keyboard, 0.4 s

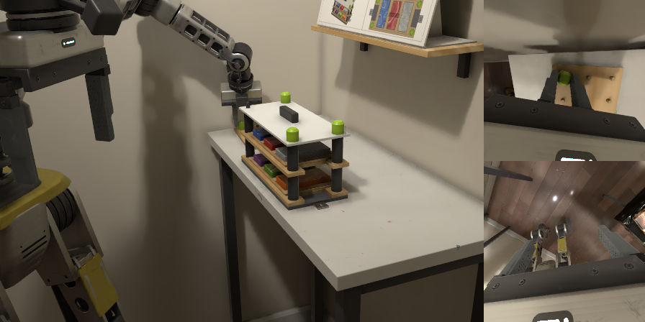R -186 170 488, 0 100 0, -37 0 -93, 110. L -23 434 1403, -2 94 34, 100 0 6, 23. Base. Camera 465, -2 37 93, 100 5 0

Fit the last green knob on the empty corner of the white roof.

L> d1 r35 s9 e2 x8
